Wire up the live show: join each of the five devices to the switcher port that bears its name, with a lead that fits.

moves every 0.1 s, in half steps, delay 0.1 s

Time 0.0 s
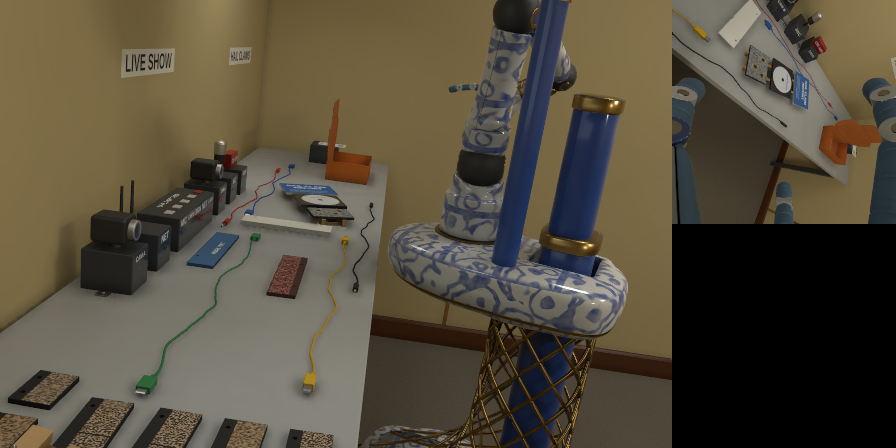C516 R594546685422554532507457590142t500418647i571541647m429541647e593483607

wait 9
Rt500501500i499499500m501499500
Rt500507500i492495501m508495501
Rt500525506i475486506m525486506
Rt500545506i469483505m531483505
Rt500545502i470483501m530483501
Rt500534497i478487498m522487498
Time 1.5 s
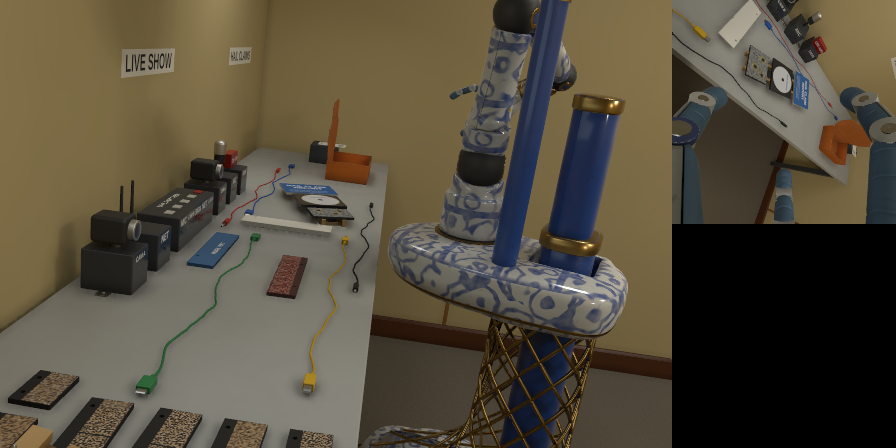C516 R594546685422554532507457590084t500454653i545526652m455526652e593483607

Rt500521494i484491495m516491495
Ri490494496m510494496
hold
hold
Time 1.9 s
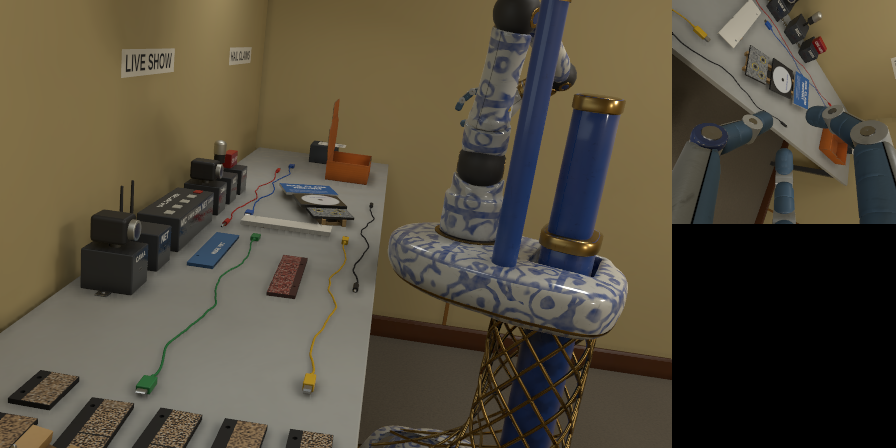C516 R594546685422554532507457590036t500481648i525515648m475515648e593483607

R499502502
R496508507500498496500
R491522515502492489500
R483538525502486480500e497494528
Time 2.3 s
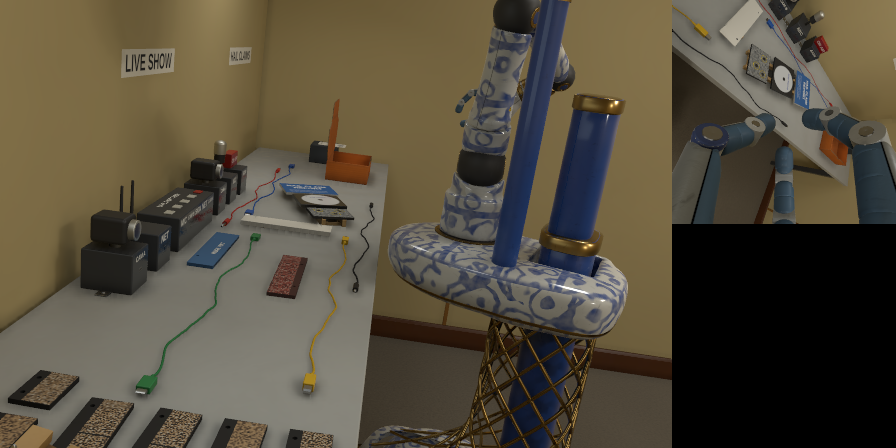C516 R593547686423556531505456590032t500482647i523514647m477514647e593483607

R476554532504480474500e493494540
R469566537505474468500e495494548
R462578540509466466500e499494553
R457586542512460463500e502494559
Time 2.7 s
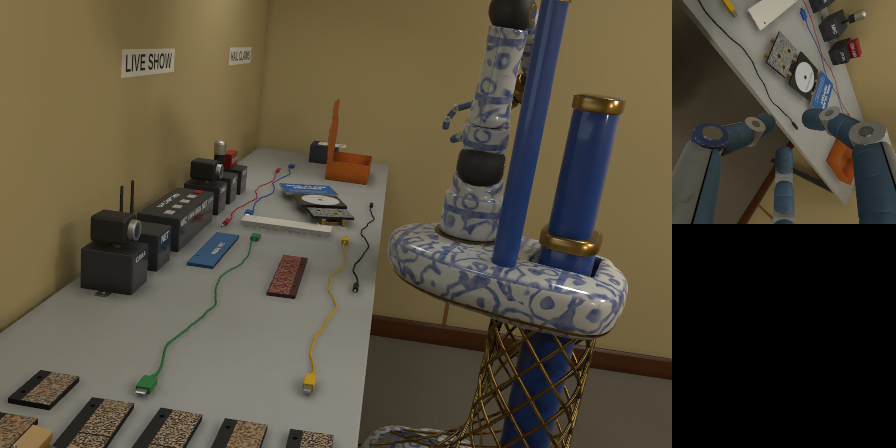C516 R588560693431570521481455587032t500482647i523514647m477514647e593482615

R449592539517454464500e503498562
R439592536519448467500e505500563
R430588528523442472500
R424578522528440477500
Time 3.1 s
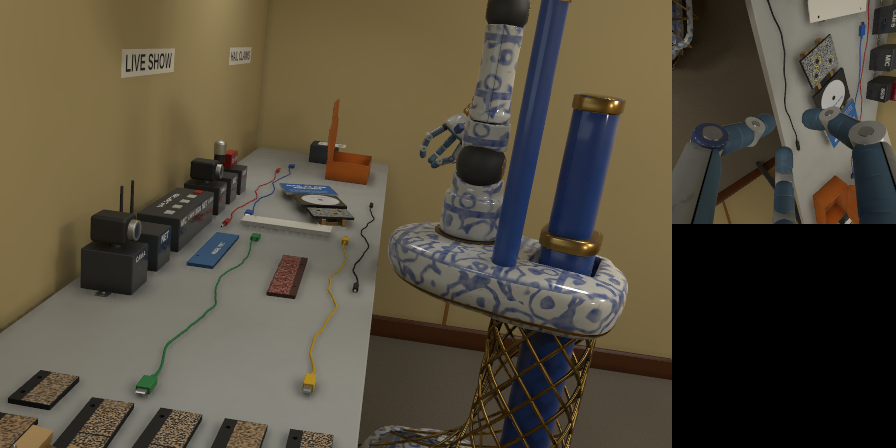C516 R576580701445583507441455567032t500482647i523514647m477514647e594481630

R416566516529442482500e511508553
R414554512529444490500e515508549
R416540508531450495500e517510542
R419526503529456498500e515508534
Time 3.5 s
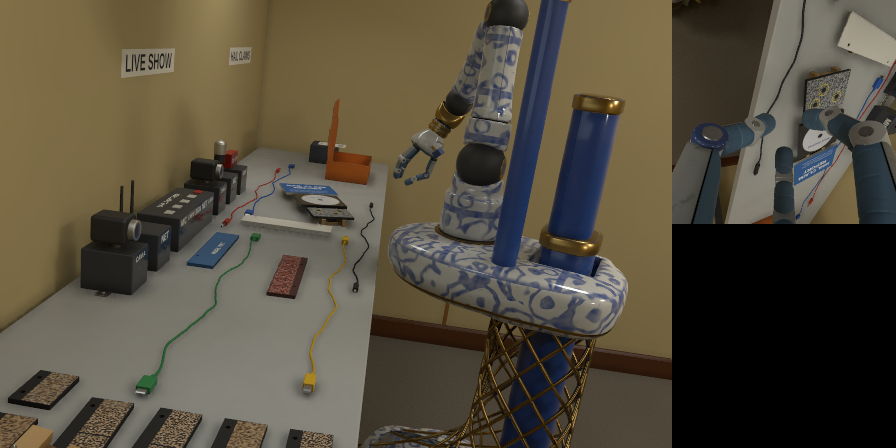C516 R559594704453588503415454526032t500482647i523514647m477514647e597483642

R428516499525462501500e514508527
R443508499521470503500e513508522
R459502499516480505500e511504513
R478500498508490502500e506502506
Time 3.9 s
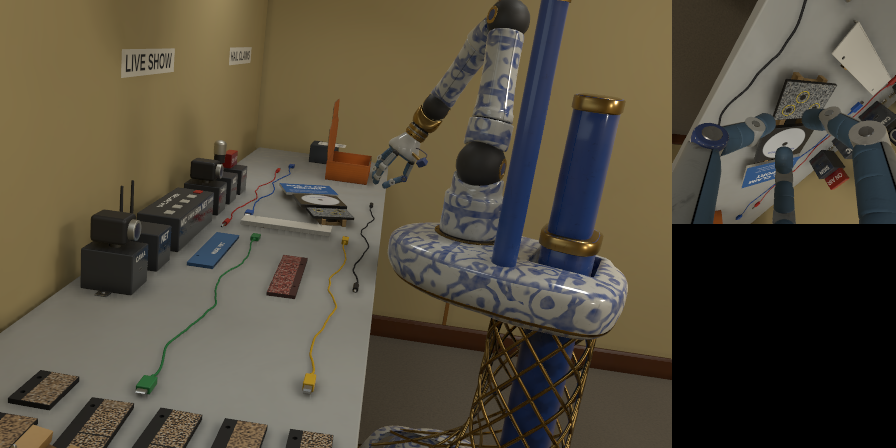C516 R545597705451587506413451496032t500482647i523514647m477514647e600485649

R493500500504496500500e503502502
hold
hold
hold
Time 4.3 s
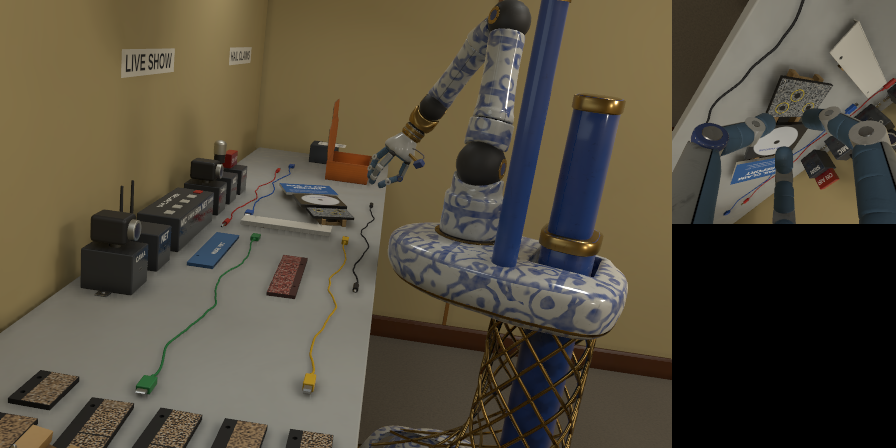C516 R543597704451587507413451492032t500482647i523514647m477514647e601485649

B501499501
B504494510
B510486526
R499500502 B516477543
B522469556
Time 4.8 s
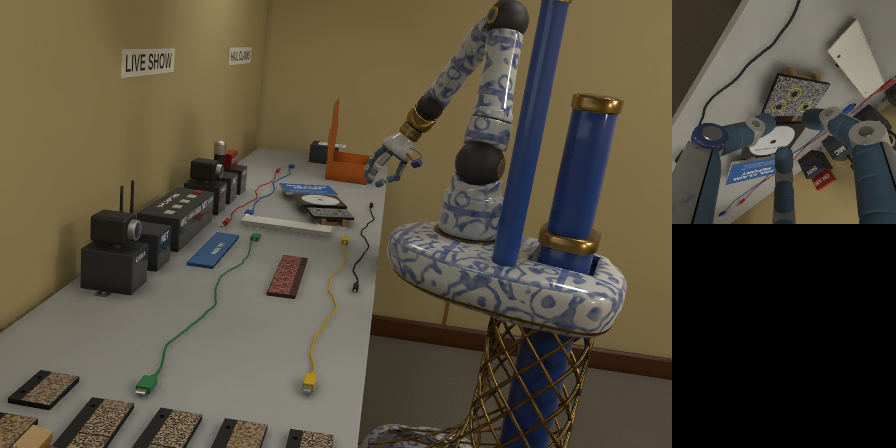C516 R540597705450587505414451489032t500482647i523514647m477514647e600485652

B526464564
B528462568
B528464567
B525467562
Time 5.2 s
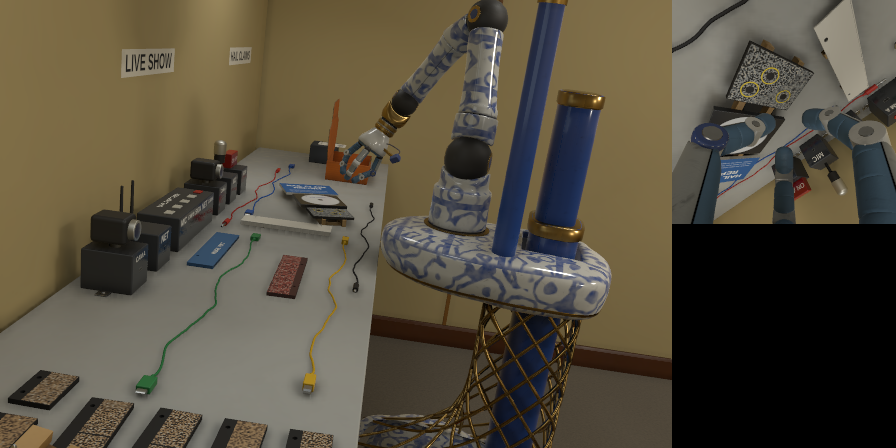C516 R522597709450587496417451473032t500482647i523514647m477514647e590485668

B520472551
B514480536
B508490519
hold
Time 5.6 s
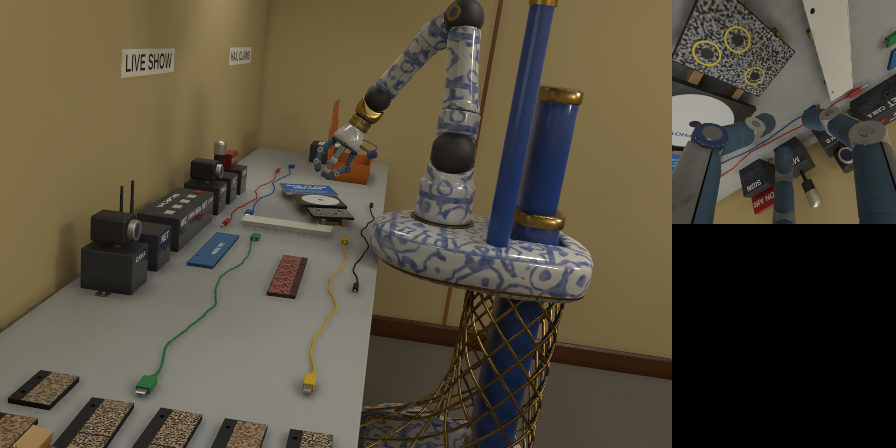C516 R506597710452587488422451461032t500482647i523514647m477514647e580485679

hold
hold
hold
hold
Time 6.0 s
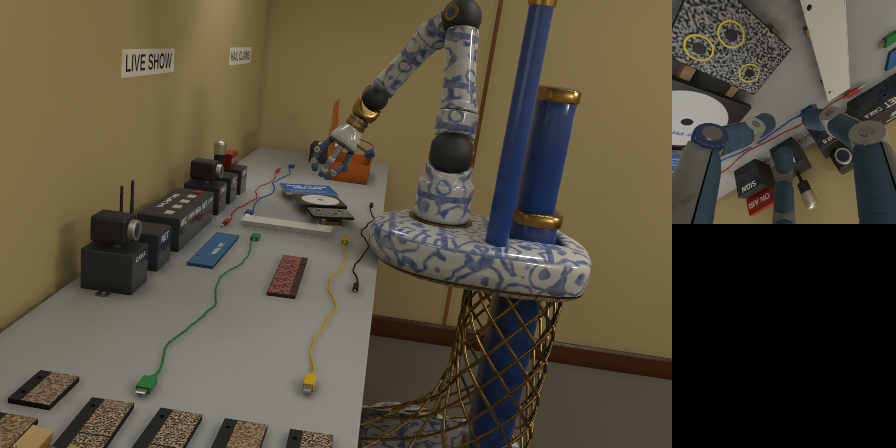C516 R505597710452587488422451460032t500482647i523514647m477514647e579485680

R498500499
R488504500500492500500
R474510501500484500500
R461514503500476500500
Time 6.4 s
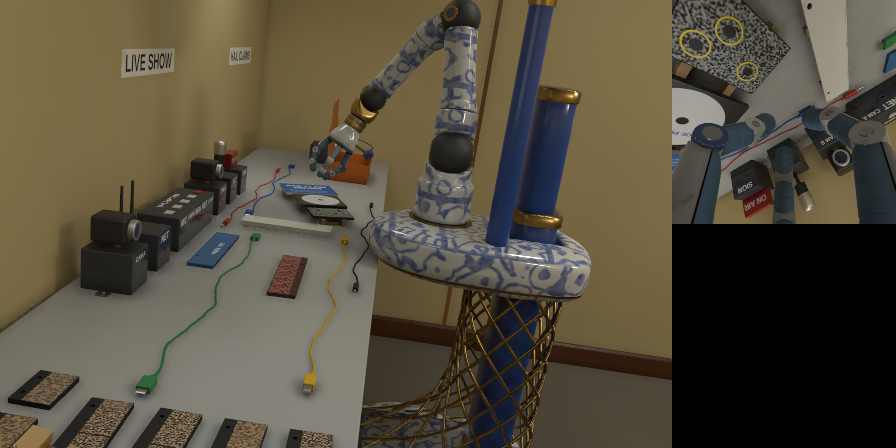C516 R503597710452587486424451457032t500482647i523514647m477514647e579486682

R452516502500468500500
R449520500500464500500
R447520499500464500500
R447520499500464500500
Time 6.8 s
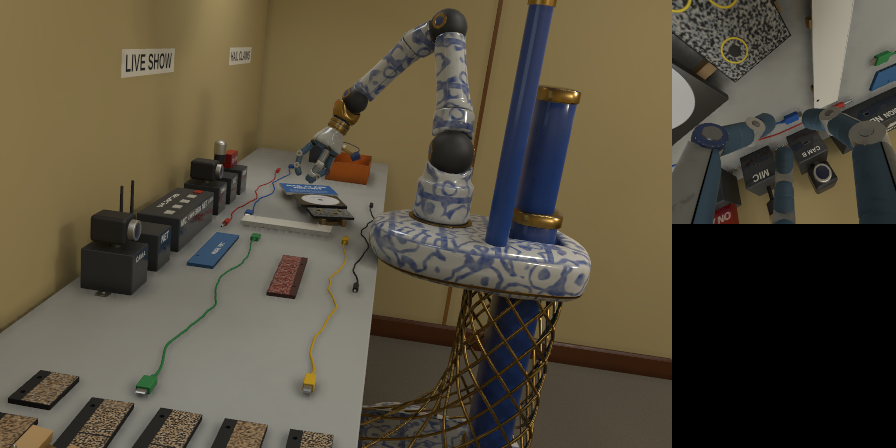C516 R493601710457587475436451441032t500482647i523514647m477514647e574492695

R447520499500464500500
R446520501499464502500
R447518499499464502500
R447518499502464501500
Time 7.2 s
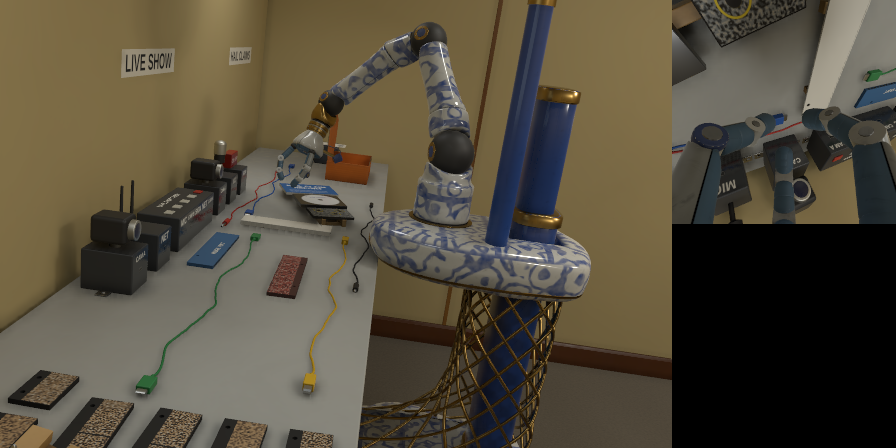C516 R482606709465586464454451426032t500482647i523514647m477514647e565501706

R445518498502464501500
R445520498500464500500
R445520498500464500500
R446520496502464501500
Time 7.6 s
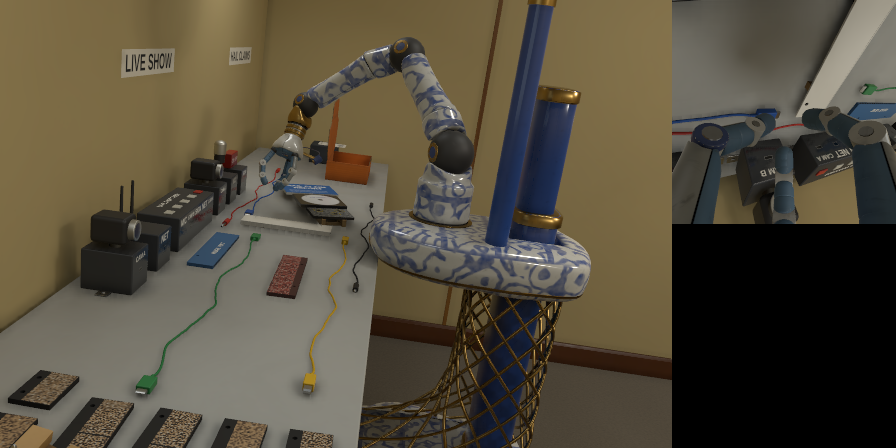C516 R471610709477587456476451416032t500482647i523514647m477514647e553512713

R446520496502466501500
R446520496499466502500
R446518496499466502500
R456516495500472500500
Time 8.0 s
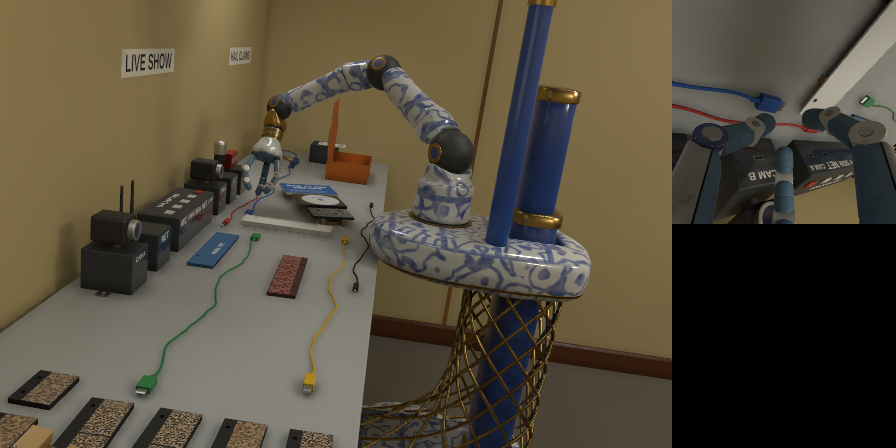C516 R459614708489586451499450413032t500482647i523514647m477514647e539525715

R468512495500480500500
R482506499502490501500
hold
hold
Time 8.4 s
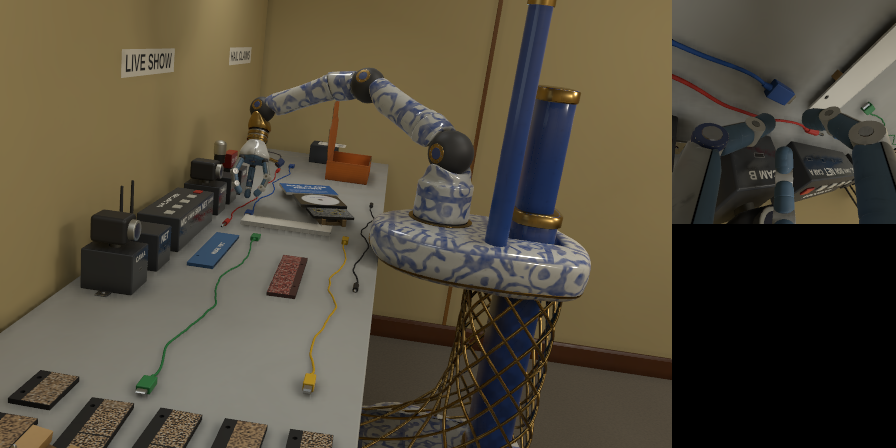C516 R454616708495587450510451413032t500482647i523514647m477514647e529535714

R500500500500500500500
R500500500
Ri504502500m504498500
hold
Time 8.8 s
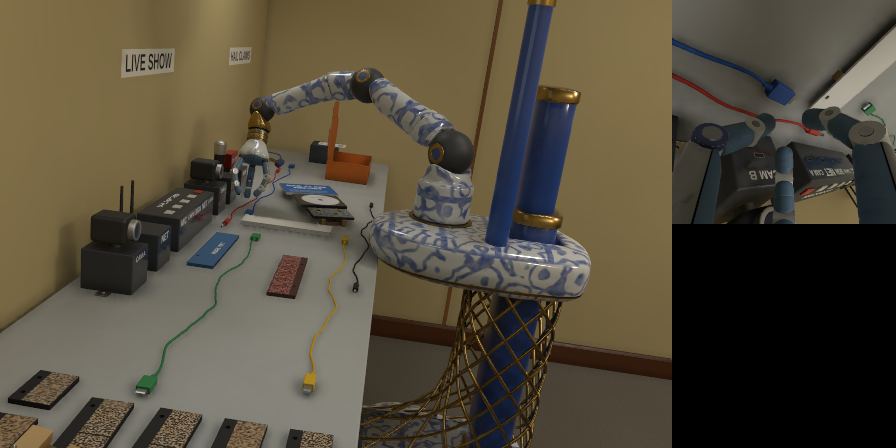C516 R454616708495587450510451413032t500482647i524514647m477513647e529535714

hold
Ri502501500
hold
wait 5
R501510498514500499500
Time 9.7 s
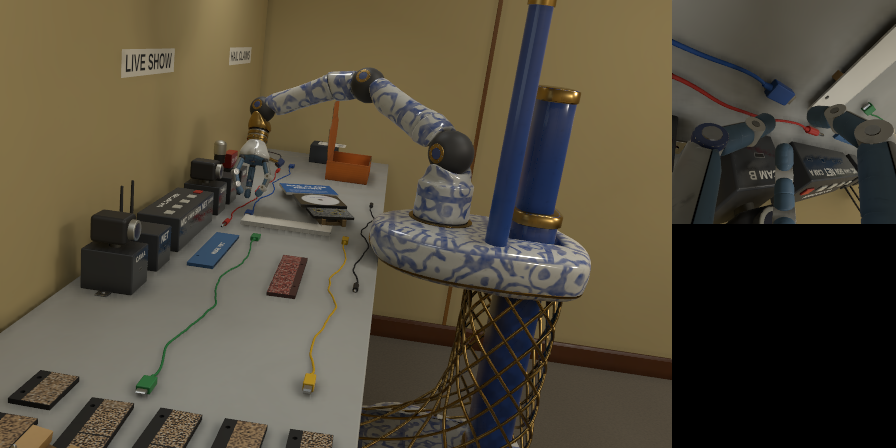C516 R454616708495587450510451413032t500482647i528516647m480512647e529535714

R502520497527500497500
R501522494534500497500
R501524494539500497500
R501526494540500496500
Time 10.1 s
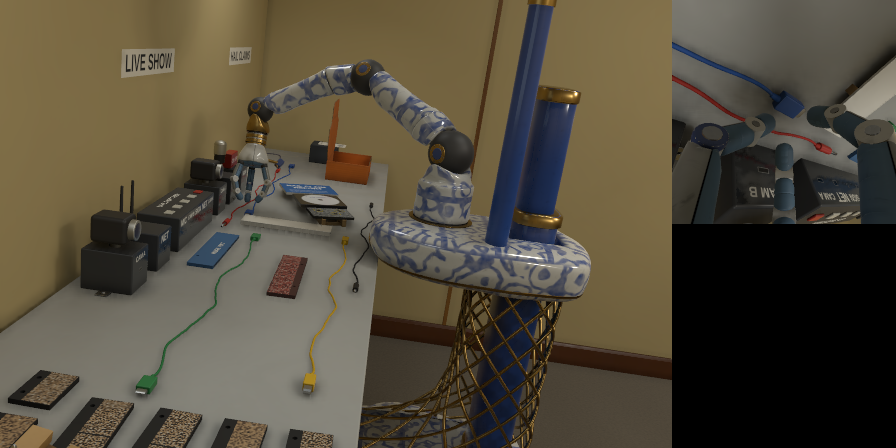C516 R454621707497596472509472404032t500482647i528516647m480512647e527527707

R501526494540502496500
R500524496536502498500
R502520497529500498500
R501518498517500499500
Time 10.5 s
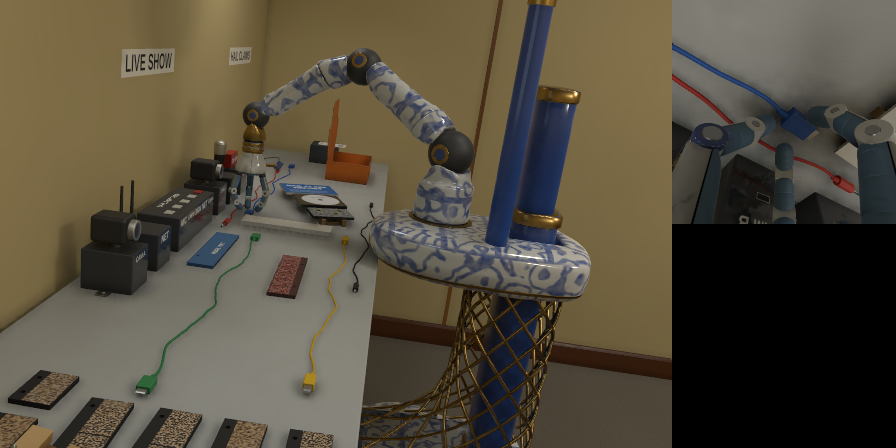C516 R454626707499600494508494400032t500482647i528516647m480512647e524522699

R500518500508500498500
R500512500
hold
R500508500500500500500m499499500
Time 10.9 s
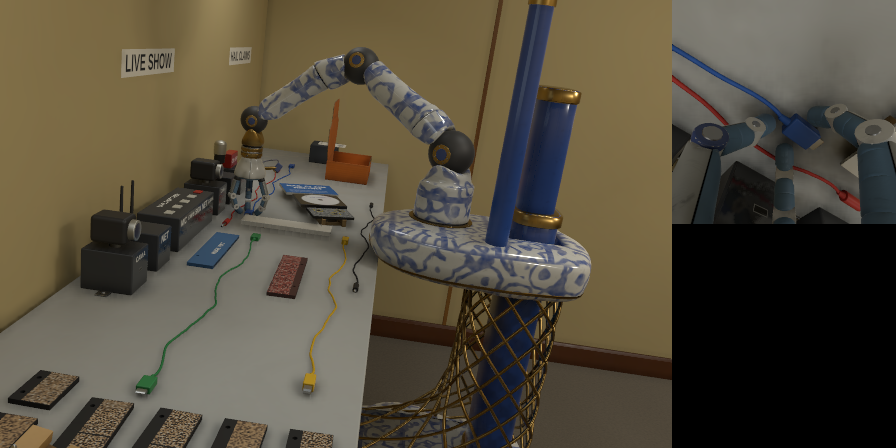C516 R454628707500600500508500400032t500483647i528516647m481512646e521522695

hold
Ri499500499m498499500
R500506500
R503502499i499500500m497499501
R503496499
Ri501500501m500501501
Rm502502500
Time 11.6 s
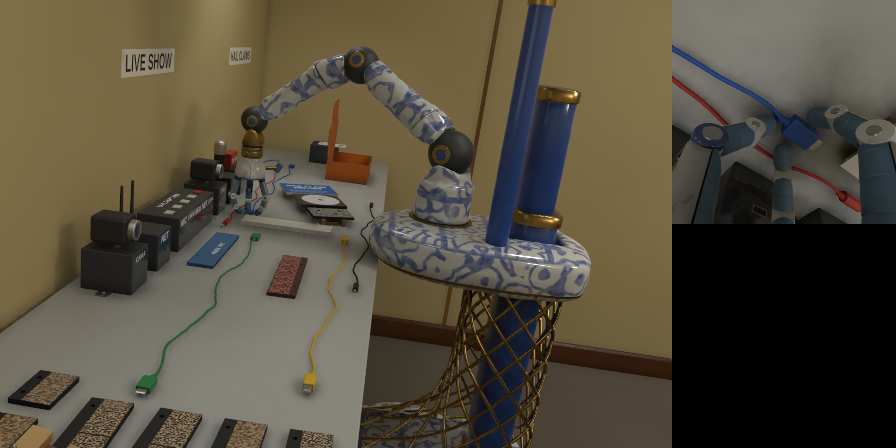C516 R454628707500600500508500400032t500483647i527516646m479510647e522521695

R502498501m502501500
hold
hold
hold
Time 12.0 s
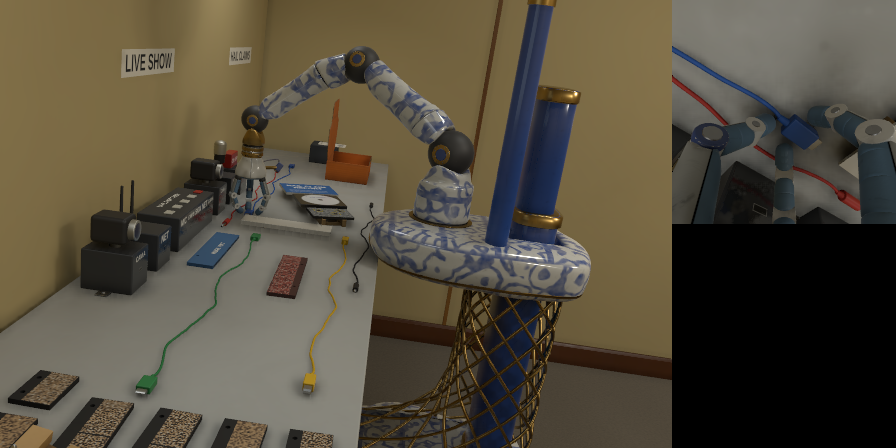C516 R455628707500600500508500400033t500483647i528516647m480512647e522521695

Rt500509500i492495500m511493500
hold
hold
Ri496498500
Rt500504499i494498499m506497498
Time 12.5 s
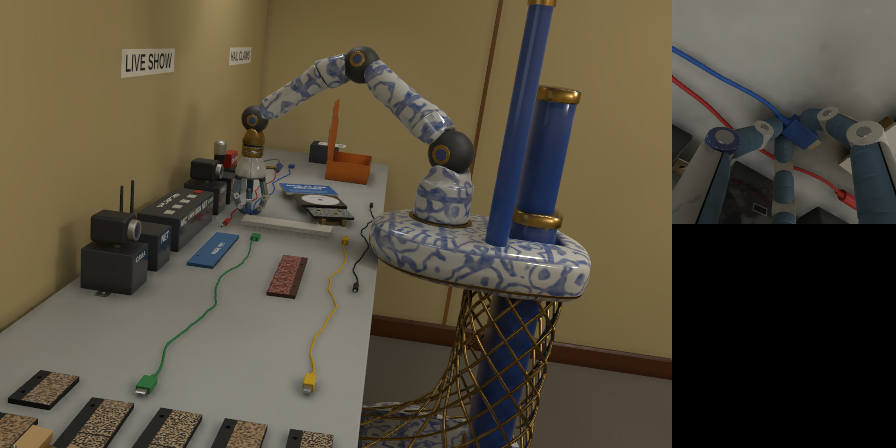C516 R455628707500600500508500400016t500491647i522512648m489506648e522521695

Rt500505498i492497497m508497496
Rt500506497i490496496m510496495
Rt500506496i489495495m512496493
Rt500506496i488494494m513496492
Ri486493493m514496492
